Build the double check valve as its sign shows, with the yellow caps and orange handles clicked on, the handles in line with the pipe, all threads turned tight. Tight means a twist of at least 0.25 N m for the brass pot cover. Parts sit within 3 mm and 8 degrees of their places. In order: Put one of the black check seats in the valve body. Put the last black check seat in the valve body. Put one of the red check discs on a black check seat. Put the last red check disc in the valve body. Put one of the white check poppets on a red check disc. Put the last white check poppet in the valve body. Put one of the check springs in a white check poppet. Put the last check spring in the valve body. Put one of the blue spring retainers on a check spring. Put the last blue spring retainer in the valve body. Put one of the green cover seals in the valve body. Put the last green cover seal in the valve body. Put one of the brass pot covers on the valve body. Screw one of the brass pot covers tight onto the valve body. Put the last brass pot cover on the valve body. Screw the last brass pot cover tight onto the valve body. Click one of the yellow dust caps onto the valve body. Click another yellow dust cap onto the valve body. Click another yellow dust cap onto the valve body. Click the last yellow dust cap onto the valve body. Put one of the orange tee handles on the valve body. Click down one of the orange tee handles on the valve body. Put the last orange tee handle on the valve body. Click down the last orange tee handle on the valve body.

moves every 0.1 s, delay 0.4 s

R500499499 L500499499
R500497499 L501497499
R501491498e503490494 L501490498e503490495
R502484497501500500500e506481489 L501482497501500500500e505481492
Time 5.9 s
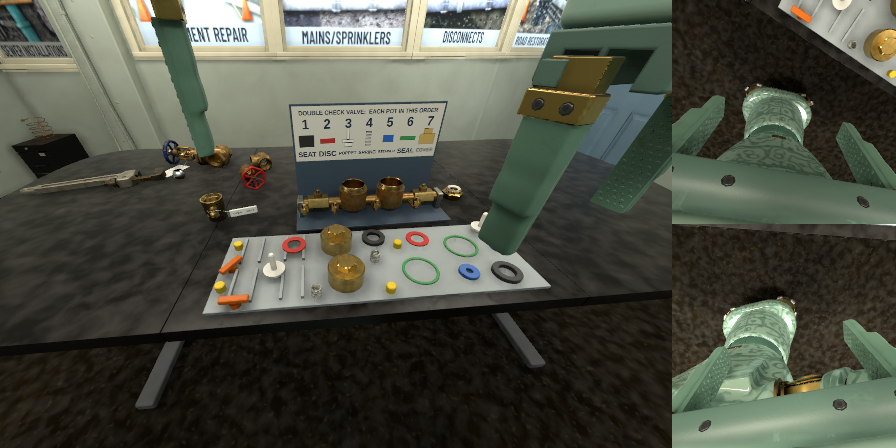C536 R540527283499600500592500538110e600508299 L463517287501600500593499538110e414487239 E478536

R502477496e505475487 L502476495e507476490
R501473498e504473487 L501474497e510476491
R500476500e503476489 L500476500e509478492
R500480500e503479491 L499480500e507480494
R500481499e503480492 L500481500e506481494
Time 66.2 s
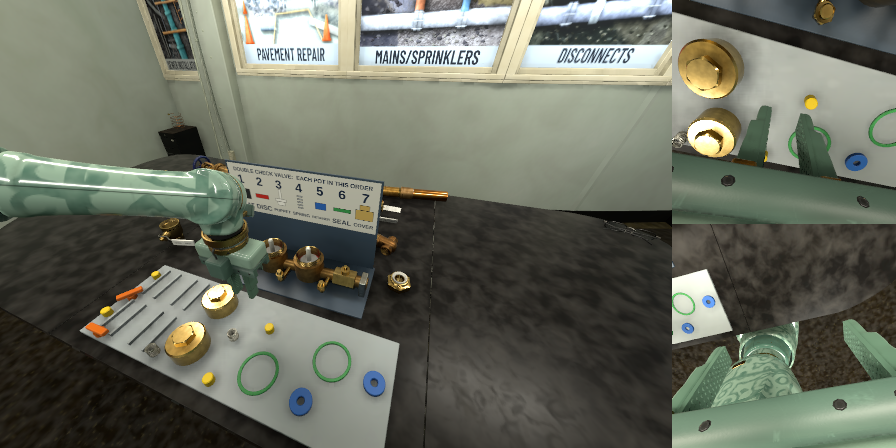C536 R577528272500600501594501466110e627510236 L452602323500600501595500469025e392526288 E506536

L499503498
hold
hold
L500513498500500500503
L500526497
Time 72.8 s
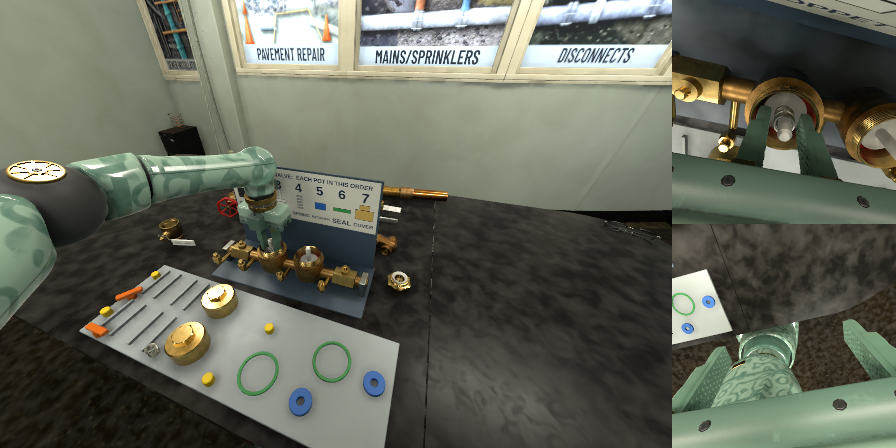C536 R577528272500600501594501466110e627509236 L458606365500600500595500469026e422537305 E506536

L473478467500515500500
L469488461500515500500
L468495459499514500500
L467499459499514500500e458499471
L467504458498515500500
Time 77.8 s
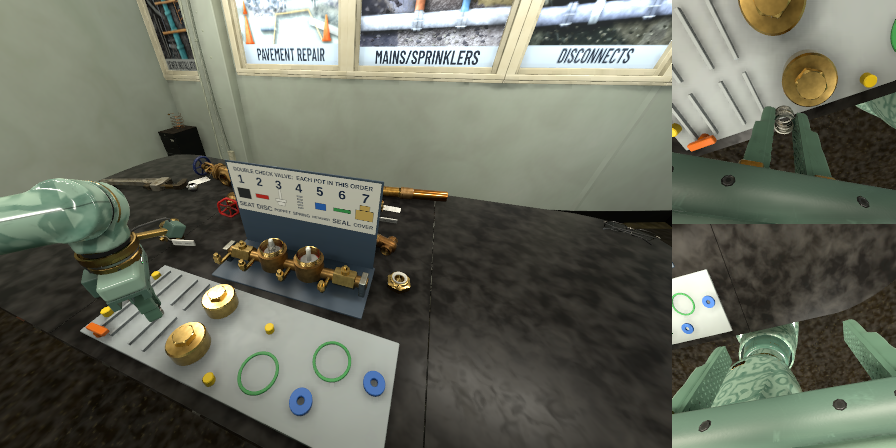C536 R577528272500600501594500466110e627510236 L420597316500600500561500421018e370537264 E506536

L544492529501488500500
L545495529501488500500
L545499529501487500500
L544501530501487499500
L544502530501488499500
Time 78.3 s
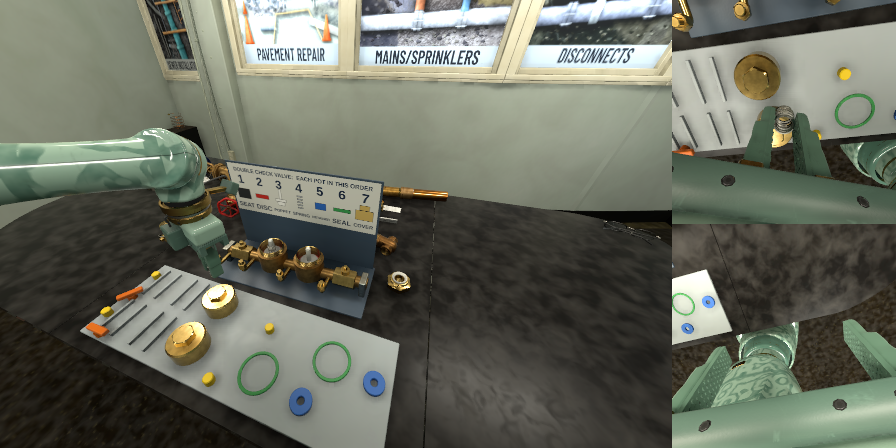C536 R577529272500600501594500466110e627510236 L444588331500600499578500438018e389526285 E506536

L543503529501488500500e551501516
L539504526502488500500
L530503520
L519502513501498499500
L508501507
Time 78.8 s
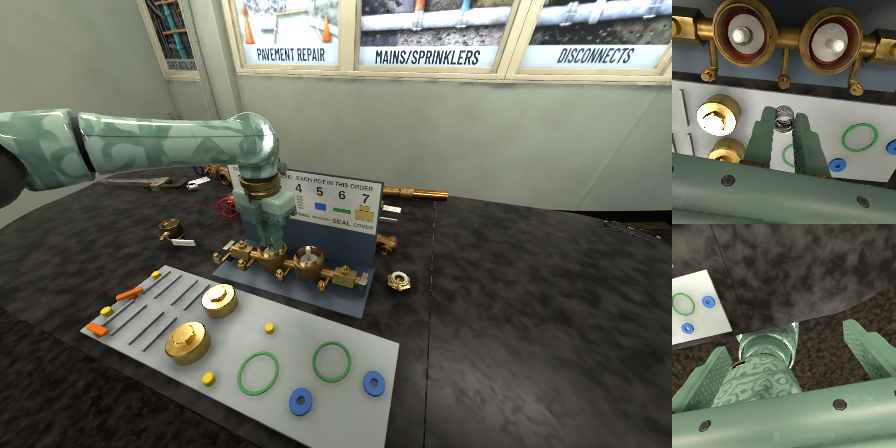C536 R577528272500600501594500466110e627510236 L469587348500600499591500459018e416523301 E506536

hold
hold
hold
hold
L500511500
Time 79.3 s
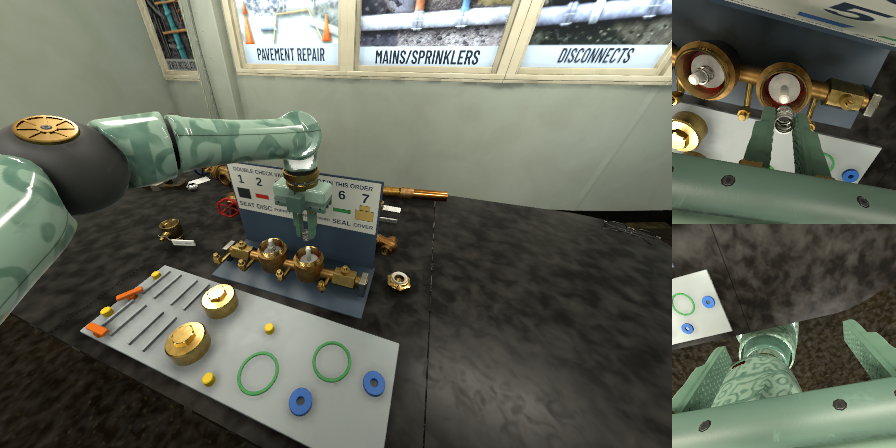C536 R577529272500600501594500466110e627510236 L483588358500600500595500469018e435526305 E506536

L499521499
L499520499
L499516499
L500519499
L500523499
L500520500
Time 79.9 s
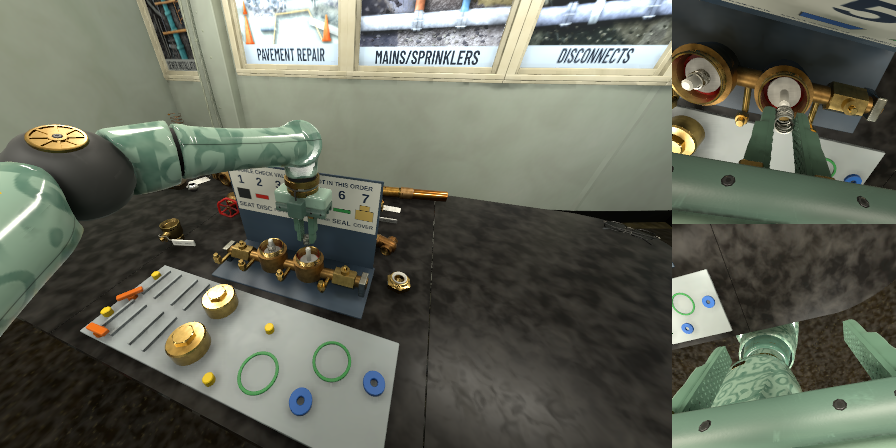C536 R577529272500600501594501466110e627510236 L483593358500600500595500469018e434529306 E506536

L500513500
L500506499
hold
hold
hold
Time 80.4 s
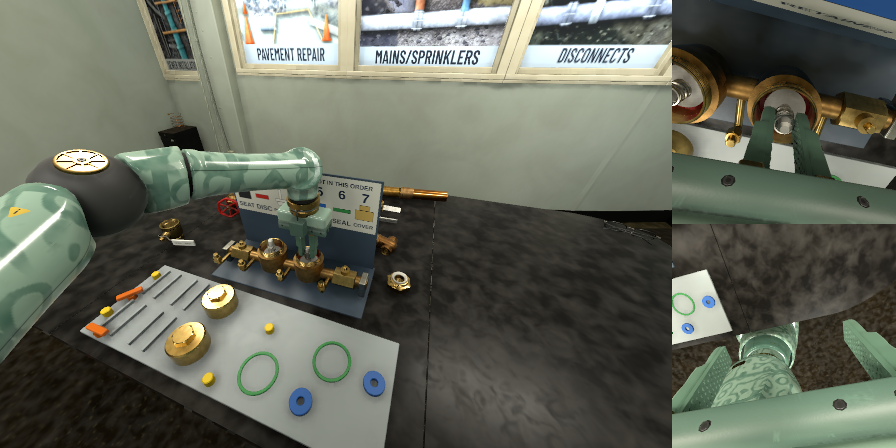C536 R577529272500600501594501466110e627510236 L483605358500600500595500469018e434536307 E506536

L500500499500500501510
L500500499500500501508
L500500500500500500500
hold
hold
hold
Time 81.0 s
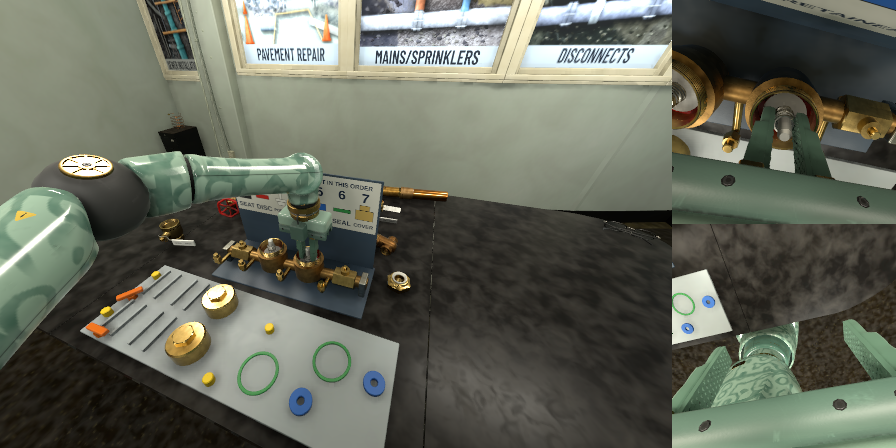C536 R577529272500600501594501466110e627510236 L483606358500600500595500469018e434536307 E506536

hold
hold
L500485499
L500471497
L500465486e490474494
L501468472e484469491
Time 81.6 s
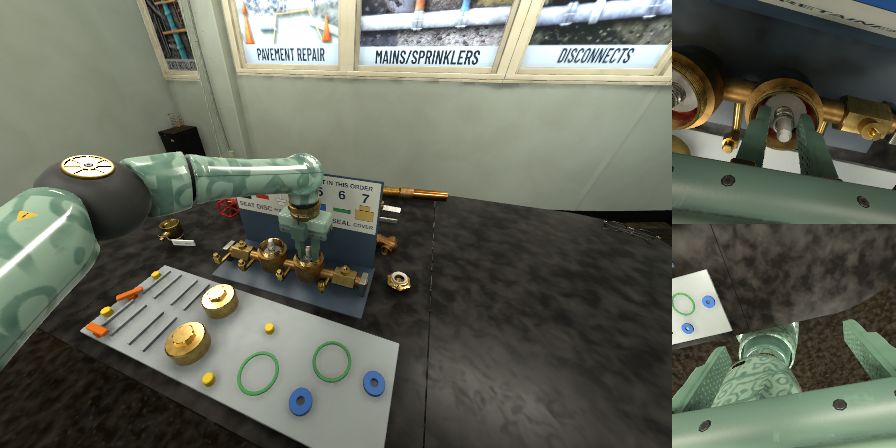C536 R577529272500600501594501466110e627510236 L483606358500600500595500469026e435536307 E506536

L501476461
L502487453
L502495450
L502499450
L502504449
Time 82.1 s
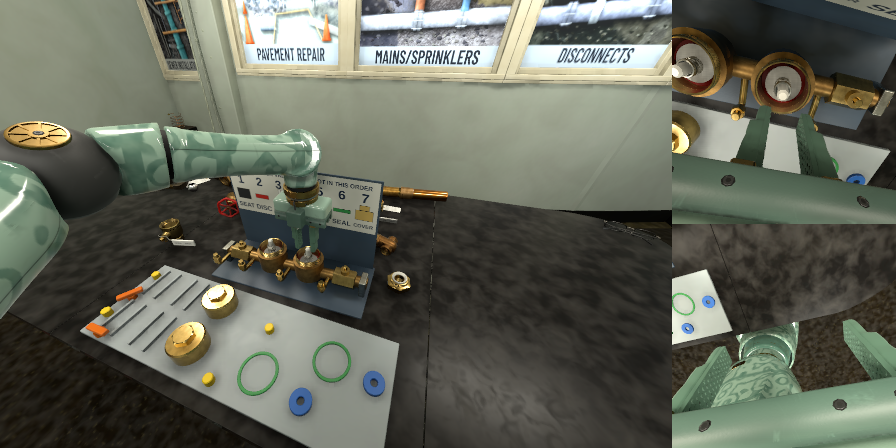C536 R577529272500600501594501466110e627510236 L484593352500600501595500469026e430526304 E506536

L502508449
L502511450
L502514452
L502518453
L502521454
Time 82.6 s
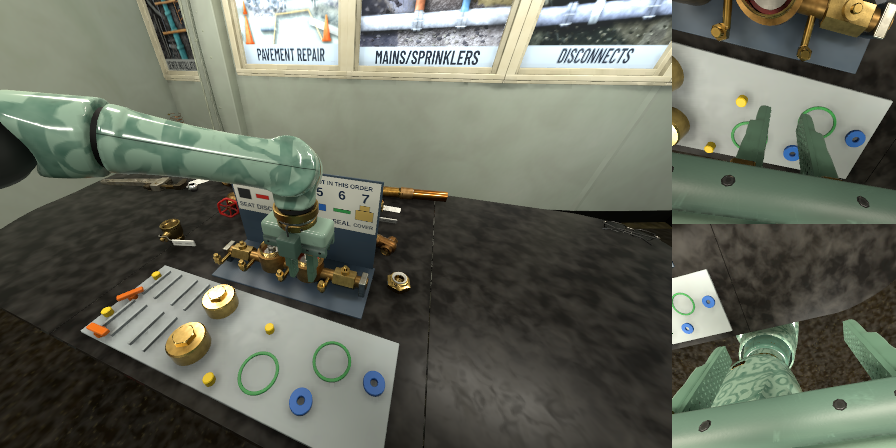C536 R577529272500600501594501466110e627510236 L485591322500600501595500469026e420516299 E506536

L502523458
L501523465
L501520477
L501516488
L500509495
